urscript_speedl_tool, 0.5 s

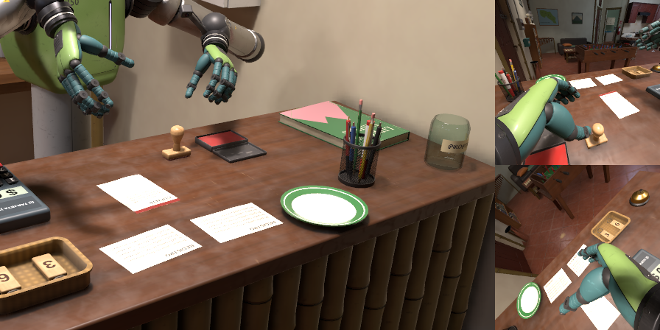R -202 384 1207, 84 54 6, -19 40 -90, 96, tips 15 -12 123, 21 106 124, 4 106 125, -13 107 122, -28 104 102. L -70 496 1528, -38 74 -56, -61 26 75, 62, tips 15 -8 125, 21 -86 126, 4 -85 125, -12 -86 122, -27 -88 109. Camera 644, 3 40 92, 100 -8 0

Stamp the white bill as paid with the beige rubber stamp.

speedl(in_tool([0.000, 0.000, 0.000, 0.00, 0.00, 0.00]), a=5) # right
rq_move(0) # right
set_thumb([0.000, 0.000, 0.000]) # right
set_index([0.000, 0.000, 0.000]) # right
set_middle([0.000, 0.000, 0.000]) # right
set_ring([0.000, 0.000, 0.000]) # right
set_little([0.000, 0.000, 0.000]) # right
speedl(in_tool([0.007, 0.023, 0.072, -0.28, -0.06, 0.31]), a=5) # left
rq_move(90) # left
set_thumb([0.000, 0.000, 0.000]) # left
set_index([0.000, 0.000, 0.000]) # left
set_middle([0.000, 0.000, 0.000]) # left
set_ring([0.000, 0.000, 0.000]) # left
set_little([0.000, 0.000, 0.000]) # left
